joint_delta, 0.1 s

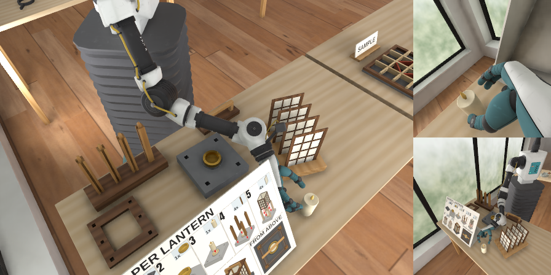R joints 18 22 62 -44 -47 149, 565 -541 76, 82 -22 -53, -26 -97 1, 56, tips 15 11 124, 24 82 125, 7 82 125, -10 40 66, -21 39 60. Torso joints 367. Base. Camera 378 -943 833, -10 61 -79, 99 12 -3

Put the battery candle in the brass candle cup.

R551491400452544543501t500500500i500500500m500500500r500500500l500500500 B500500500
